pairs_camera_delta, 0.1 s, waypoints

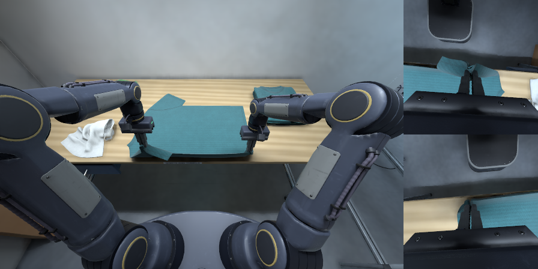R 226 66 722, 0 76 65, -100 0 0, 3. L -239 38 629, 0 78 63, -100 0 0, 4. Base. Head 0 52. Camera 1506, 0 -62 -79

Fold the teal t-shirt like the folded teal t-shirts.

R: position x=+0 y=-14 z=+5 rotation rx=-0.5 ry=+0.1 rz=+0.0 grip=-3 | L: position x=+0 y=-28 z=+10 rotation rx=-3.2 ry=+0.0 rz=+0.0 grip=+2 | base forward=+0 left=+0 turn_left=+0.0 | head pan=-1.0 tilt=+0.0
